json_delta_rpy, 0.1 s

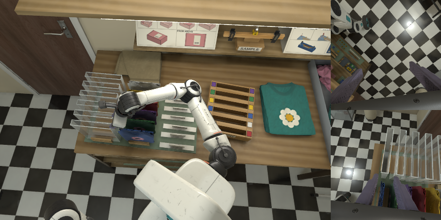R 513 -67 328, 35 25 -90, 58 -81 0, 42. L 260 529 331, 8 -6 -100, -6 100 -6, 128. Base. Camera 109 22 1253, 26 -29 -92, -74 -67 -1

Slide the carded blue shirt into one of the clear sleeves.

{"right": {"position": {"x": -10.3, "y": -6.3, "z": -9.4}, "rotation": {"roll": 1.7, "pitch": -2.0, "yaw": 0.0}}}
